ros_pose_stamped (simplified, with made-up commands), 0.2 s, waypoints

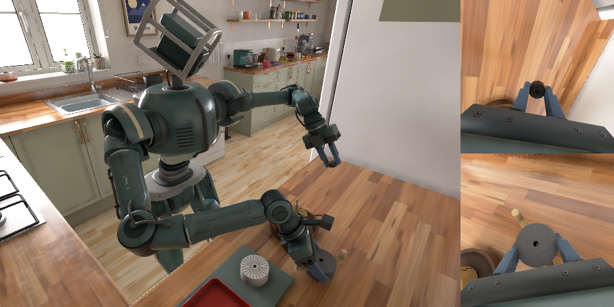R 615 -52 56, 49 33 -81, 55 -84 -1, 66. L 489 277 161, 55 6 -83, 83 10 55, 29. Base. Camera 738 -527 596, -59 66 -47, 74 67 0
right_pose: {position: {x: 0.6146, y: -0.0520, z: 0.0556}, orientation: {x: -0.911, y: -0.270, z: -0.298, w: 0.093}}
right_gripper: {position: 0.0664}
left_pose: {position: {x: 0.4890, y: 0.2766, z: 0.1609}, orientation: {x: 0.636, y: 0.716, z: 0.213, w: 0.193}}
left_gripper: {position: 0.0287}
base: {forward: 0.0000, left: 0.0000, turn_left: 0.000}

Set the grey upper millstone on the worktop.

right_pose: {position: {x: 0.6139, y: -0.0511, z: 0.0321}, orientation: {x: -0.910, y: -0.271, z: -0.299, w: 0.093}}
right_gripper: {position: 0.0564}
left_pose: {position: {x: 0.4885, y: 0.2767, z: 0.1613}, orientation: {x: 0.636, y: 0.716, z: 0.213, w: 0.193}}
left_gripper: {position: 0.0000}
base: {forward: -0.0002, left: 0.0000, turn_left: 0.000}
